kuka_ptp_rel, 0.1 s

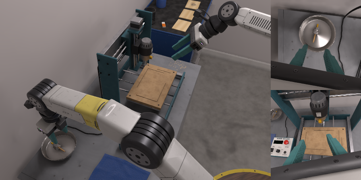R joints 3 29 18 71 17 56 -58, 737 25 318, 33 58 -74, 87 -50 0, 60. L joints 30 40 -12 56 1 73 -1, 616 581 154, 8 6 -99, 62 -79 0, 46. Camera 87 474 915, 63 -25 -74, -37 -93 1

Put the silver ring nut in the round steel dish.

END
